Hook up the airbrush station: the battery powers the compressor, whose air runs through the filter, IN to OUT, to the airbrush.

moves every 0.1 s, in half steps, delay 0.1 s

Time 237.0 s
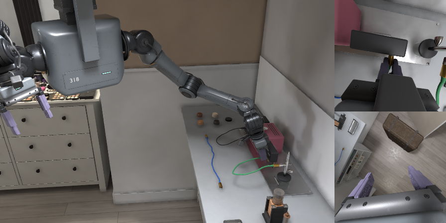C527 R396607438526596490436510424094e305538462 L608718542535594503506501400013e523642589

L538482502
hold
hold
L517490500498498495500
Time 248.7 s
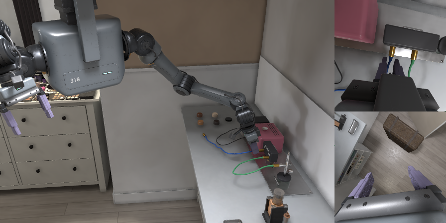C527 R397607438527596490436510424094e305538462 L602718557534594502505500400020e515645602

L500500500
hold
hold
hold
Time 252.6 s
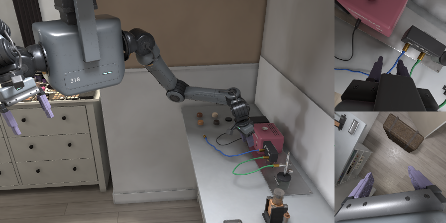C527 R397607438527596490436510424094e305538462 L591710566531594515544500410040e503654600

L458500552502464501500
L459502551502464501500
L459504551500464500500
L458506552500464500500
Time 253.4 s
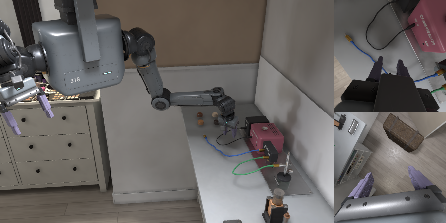C527 R397607438527596490436510424094e305538462 L573711589518594529585500447040e483662596

L461508551502464501500
L459508551502464501500e473506498
L460510549501464498500e472504500
L460514549501464498500
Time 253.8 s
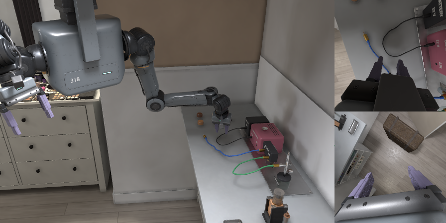C527 R397607438527596490436510424094e305538462 L564713600510594533596500472040e476663596

L460518549500464500500
L460520547500464500500
L461524545500466500500
L463530541500466500500
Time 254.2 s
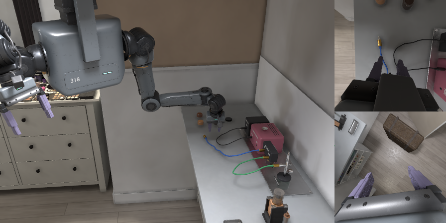C527 R397607438527596490436510424094e305538462 L556717609502594534600500496040e471664597

L466534538502464501500
L469536535502464501500
L472536528500466500500
L483524517500480500500
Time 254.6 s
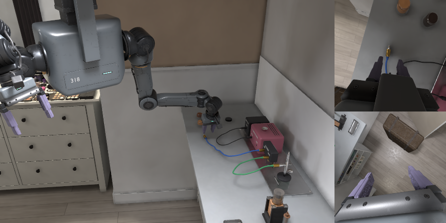C527 R397607438527596490436510424094e305538462 L548726618491594533596500527040e467663600

L494508504500494500500
hold
hold
L500512500500506500488
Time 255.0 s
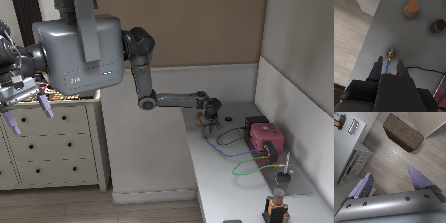C527 R397607438527596490436510424094e305538462 L547727619490594533596500530040e467663601

L501526503498510499500
L500532506498510499500
L500530506500508500500
L500530504500506500500
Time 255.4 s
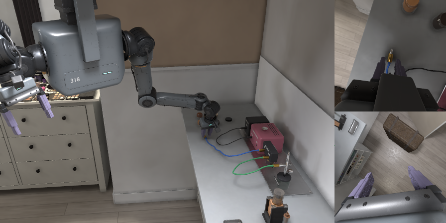C527 R397607438527596490436510424094e305538462 L547733620492594533597500523028e467661606

L499528504e511490521
L499516502
hold
hold
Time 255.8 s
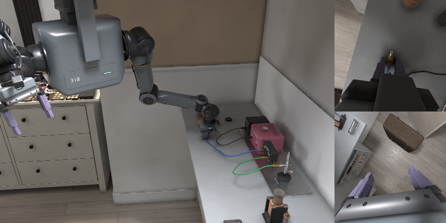C527 R397607438527596490436510424094e305538462 L547737620493594533598500522028e469660609

L500500500500500500472
hold
hold
hold
hold
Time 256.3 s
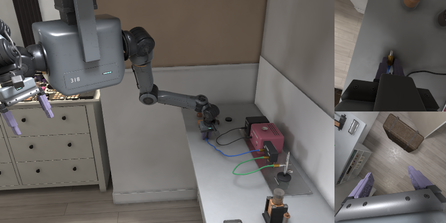C527 R397607438527596490436510424094e305538462 L547737620493594533598500522013e469660609

hold
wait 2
L506490485500512500500
L513480471500524500500
L518474464500530500500
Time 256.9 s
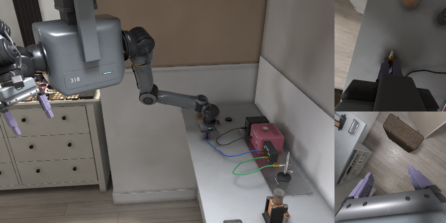C527 R397607438527596490436510424094e305538462 L548736618495594534599500515013e468659609

L521472463500534500500
L521472461500536500500
L522474459500538500500
L524474460500536500500
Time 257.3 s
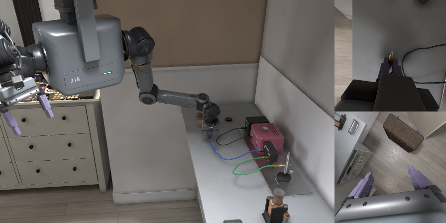C527 R397607438527596490436510424094e305538462 L553730610504594534599500489013e469659610

L525476463500536500500
L530480462500536500500
L531480463500536500500
L536482462497536501500e534494507
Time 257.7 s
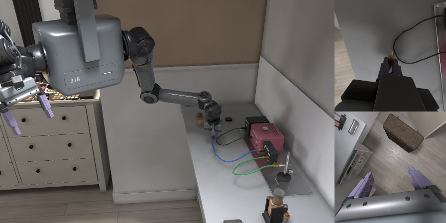C527 R397607438527596490436510424094e305538462 L559724601514594532592500461013e473658611

L538488463497536501500e541490511
L543492467500536500500e541486516
L542496469500536500500e544482519
L545498472500536500500
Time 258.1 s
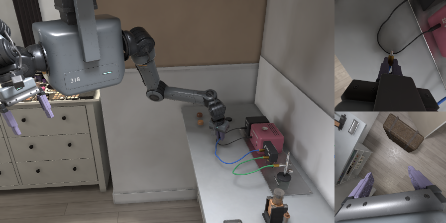C527 R397607438527596490436510424094e305538462 L566722594521594527580500440013e480656613

L550502476500536500500
L549508478498536499500
L548510480498536499500
L550510483500538500500
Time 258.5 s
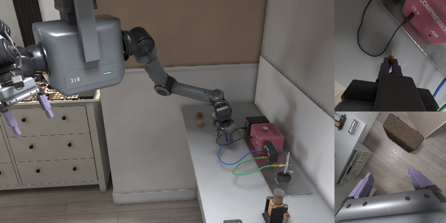C527 R397607438527596490436510424094e305538462 L578723588528594520558500418013e494649619

L550508483500538500500
L549508485498536499500
L548510486498536499500
L549508489500536500500
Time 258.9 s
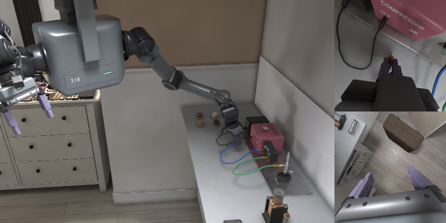C527 R397607438527596490436510424094e305538462 L589725585532594511532500405013e504643620

L551508490500534500500
L548506493498528499500
L539506498500520500500
L522504500500512500500
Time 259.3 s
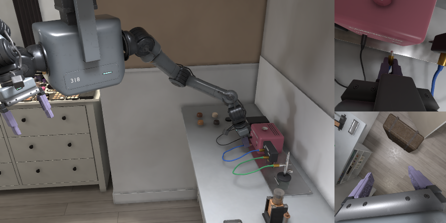C527 R397607438527596490436510424094e305538462 L600727583534594503509500400013e513639617

hold
hold
hold
L507500503500498500500
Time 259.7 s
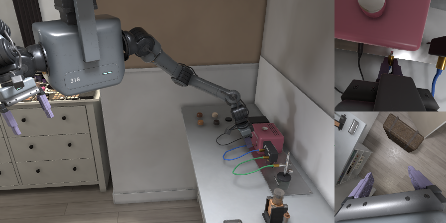C527 R397607438527596490436510424094e305538462 L601728583534594501505500400013e513638617

L514500503
L516498502501498498500
L517496500
L521494502
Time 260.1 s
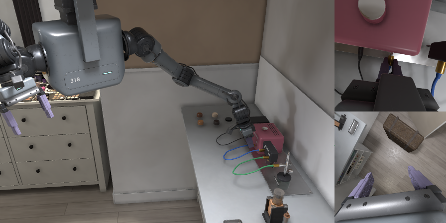C527 R397607438527596490436510424094e305538462 L604728583534594502506500400013e515638615

L527490502500500496500
L532486501501498492500
L533484502502498490500
L542482503
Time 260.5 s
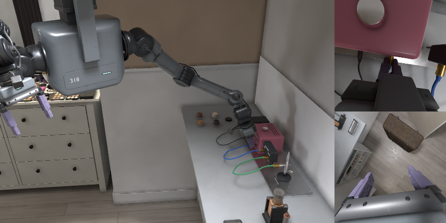C527 R397607438526596490436510424094e305538462 L605728584534594503506501400012e516638614

L546480503500498489500
hold
L542478503
hold
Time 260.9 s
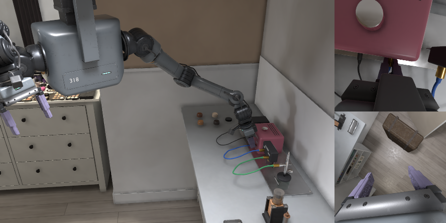C527 R396607438526596490436510424094e305538462 L606728584534594503506501400013e517637613

hold
L521488502498498495500
L504496501498498499510
L502498501501498498507
L502498501
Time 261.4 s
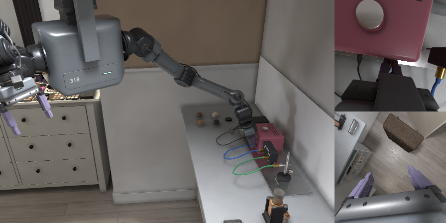C527 R397607438527596490436510424094e305538463 L606728584533594502506500400013e517638613

L502498501
hold
hold
L494502500
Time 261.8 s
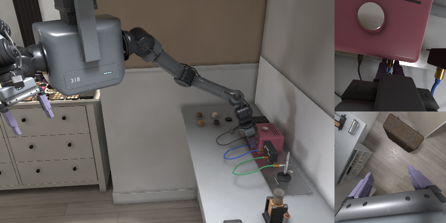C527 R397607438527596490436510424094e305538462 L606728584534594503507500400020e516638613

L477502498e488498519
L460502498e478500528
L470502499
L489500500
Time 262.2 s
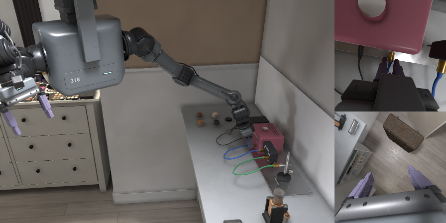C527 R397607438527596490436510424094e305538462 L600728583534594503507500400020e513638617

hold
hold
L500500500499500502480
hold
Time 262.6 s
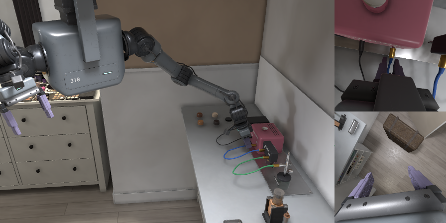C527 R397607438527596490436510424094e305538462 L600728583534594503507500400020e513638617

hold
hold
hold
hold
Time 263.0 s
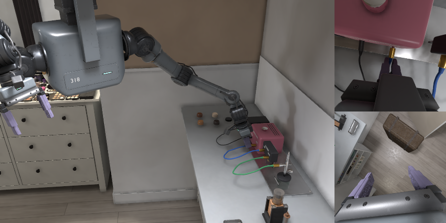C527 R397607438527596490436510424094e305538462 L600728583534594502507500400008e513638617

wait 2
L508496501501500496500
L517490500500500494500
L527486502500500494500
L536482501499500491500
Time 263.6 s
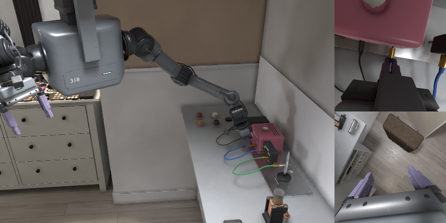C527 R397607438527596490436510424094e305538462 L600728583535594502506500400008e513638617

L546478503500498489500
L552474503499498487500
L555474502499496485500
hold
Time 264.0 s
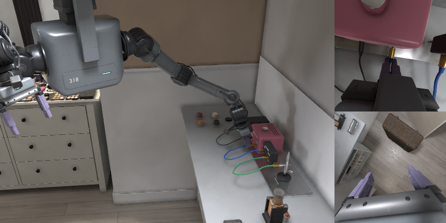C527 R396607438526596490436509424094e305538462 L601728583535594502505500400008e514637617

hold
L546476503
L542478501500498489500
L523488500500498496500
L502496501497496501500
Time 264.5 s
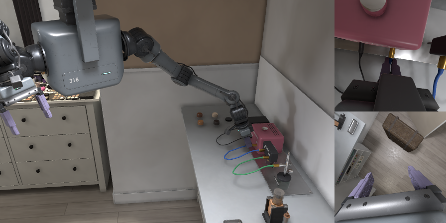C527 R396607438526596490436510424094e305538462 L601728583535594503505501400007e514638617

L498498499
L498500499501500498500
hold
hold
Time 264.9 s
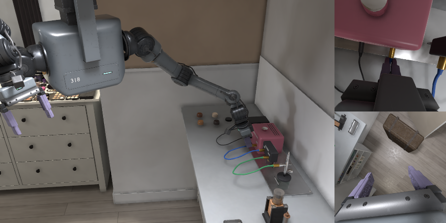C527 R397607438527596490436510424094e305538463 L601727583535594502506500400004e513638617

L499504502
L499504502499498502515
L499502502
L500502500
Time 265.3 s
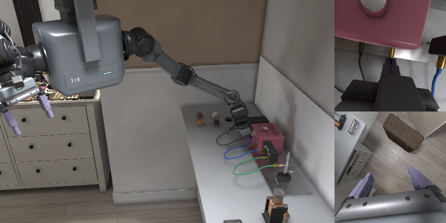C527 R397607438527596490436510424094e305538462 L601727583535594502506500400004e513638617

hold
hold
hold
L500498500
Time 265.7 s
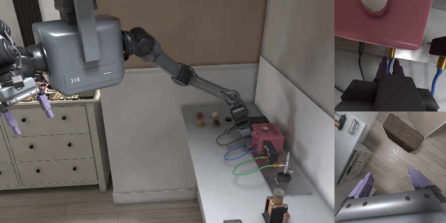C527 R397607438527596490436510424094e305538462 L601727583534594502507500400019e513638617

hold
hold
hold
L489480500500500500540
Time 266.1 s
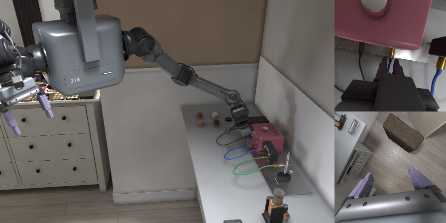C527 R397607438527596490436510424094e305538462 L601727583534594502507500400019e513638617

L475460499
L460452498
L448452495
L439454496
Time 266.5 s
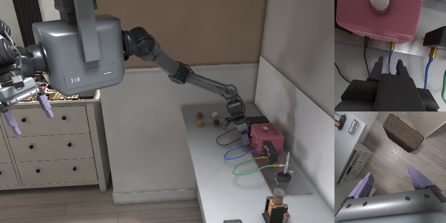C527 R397607438527596490436510424094e305538462 L593717583534594502507500400052e507637624

L437458497
L439466496e464496527
L448472497e472496522
L470484499
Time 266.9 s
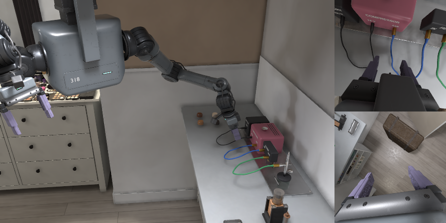C527 R397607438527596490436510424094e305538462 L580709582534594502507500400059e499637630

hold
hold
hold
hold
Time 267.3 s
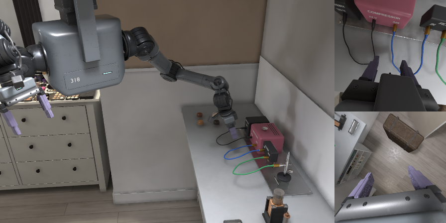C527 R397607438527596490436510424094e305538462 L579708582534594502507500400059e498637631

hold
hold
hold
hold
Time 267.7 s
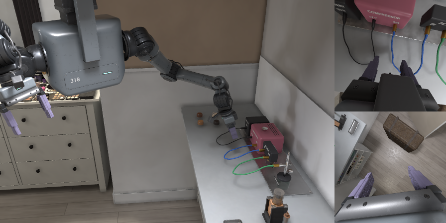C527 R397607438527596490436510424094e305538462 L579709582534594502507500400059e498637630

hold
hold
hold
hold
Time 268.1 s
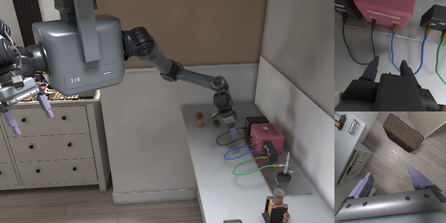C527 R397607438527596490436510424094e305538462 L579709582534594502507500400059e498637630

done
